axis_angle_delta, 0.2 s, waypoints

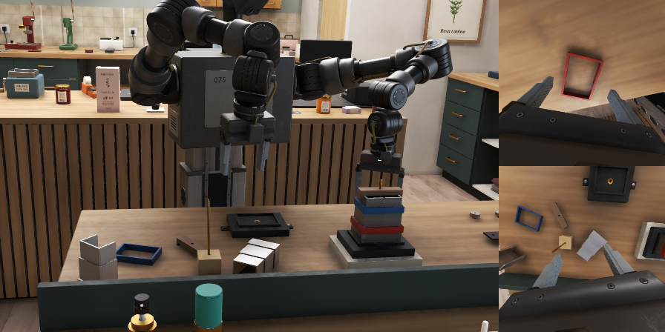R 582 -151 237, -17 -1 -99, -10 99 0, 77. L 399 334 66, 0 0 -100, -65 -76 0, 102. Base. Camera 1691 -568 596, -89 35 -29, 35 93 4

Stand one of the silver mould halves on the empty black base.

right position: 2.8 -0.4 -2.0; rotation: 0.00 0.03 -1.00 23.0
left position: 0.0 -0.1 -0.2
base: 0.0 0.0 0.0
